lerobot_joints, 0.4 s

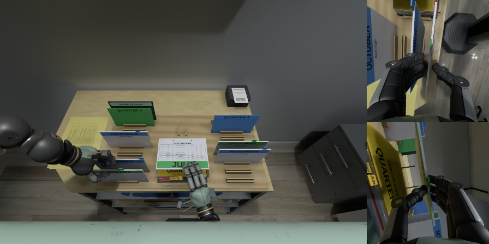R joints -15 22 -66 91 56 27 21, 369 -24 128, 94 32 14, -11 -9 99, 0, tips 0 -9 144, 23 6 146, 0 6 146, -23 7 146. L joints 27 81 -50 131 -61 -13 131, 349 285 173, 11 -30 -95, -99 -3 -10, 17, tips 0 18 145, 23 -16 146, 0 -17 146, -23 -16 146. Torso joints 898. Base. Head 0 55. Camera 124 3 794, 57 0 -82, 0 -100 0
{"right_j1.pos": -14.6, "right_j2.pos": 22.4, "right_j3.pos": -66.2, "right_j4.pos": 90.7, "right_j5.pos": 55.7, "right_j6.pos": 27.3, "right_j7.pos": 20.6, "right_grip.pos": 0, "right_thumb_x.pos": 0.0, "right_thumb_y.pos": -8.5, "right_thumb_z.pos": 143.7, "right_index_x.pos": 23.0, "right_index_y.pos": 6.1, "right_index_z.pos": 146.1, "right_middle_x.pos": 0.0, "right_middle_y.pos": 6.0, "right_middle_z.pos": 146.4, "right_ring_x.pos": -23.0, "right_ring_y.pos": 6.8, "right_ring_z.pos": 145.6, "left_j1.pos": 26.8, "left_j2.pos": 80.7, "left_j3.pos": -49.9, "left_j4.pos": 131.1, "left_j5.pos": -60.9, "left_j6.pos": -12.7, "left_j7.pos": 130.6, "left_grip.pos": 13, "left_thumb_x.pos": 0.0, "left_thumb_y.pos": 18.0, "left_thumb_z.pos": 144.5, "left_index_x.pos": 23.0, "left_index_y.pos": -16.2, "left_index_z.pos": 146.4, "left_middle_x.pos": 0.0, "left_middle_y.pos": -16.6, "left_middle_z.pos": 146.5, "left_ring_x.pos": -23.0, "left_ring_y.pos": -16.0, "left_ring_z.pos": 146.2, "t1.pos": 897.8, "forward.pos": 0.0, "left.pos": 0.0, "turn_left.pos": 0.0, "pan.pos": 0.0, "tilt.pos": 55.0}

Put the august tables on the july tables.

{"right_j1.pos": -15.0, "right_j2.pos": 19.0, "right_j3.pos": -65.1, "right_j4.pos": 86.2, "right_j5.pos": 57.6, "right_j6.pos": 30.7, "right_j7.pos": 21.4, "right_grip.pos": 0, "right_thumb_x.pos": 0.0, "right_thumb_y.pos": 19.5, "right_thumb_z.pos": 125.7, "right_index_x.pos": 23.0, "right_index_y.pos": -10.6, "right_index_z.pos": 137.5, "right_middle_x.pos": 0.0, "right_middle_y.pos": -14.0, "right_middle_z.pos": 135.4, "right_ring_x.pos": -23.0, "right_ring_y.pos": -8.1, "right_ring_z.pos": 137.9, "left_j1.pos": 26.8, "left_j2.pos": 80.7, "left_j3.pos": -49.9, "left_j4.pos": 131.1, "left_j5.pos": -61.0, "left_j6.pos": -12.7, "left_j7.pos": 130.7, "left_grip.pos": 13, "left_thumb_x.pos": 0.0, "left_thumb_y.pos": 18.3, "left_thumb_z.pos": 144.6, "left_index_x.pos": 23.0, "left_index_y.pos": -15.7, "left_index_z.pos": 146.5, "left_middle_x.pos": 0.0, "left_middle_y.pos": -17.2, "left_middle_z.pos": 146.6, "left_ring_x.pos": -23.0, "left_ring_y.pos": -15.9, "left_ring_z.pos": 146.2, "t1.pos": 897.8, "forward.pos": -0.1, "left.pos": -0.1, "turn_left.pos": 0.0, "pan.pos": 0.0, "tilt.pos": 55.0}
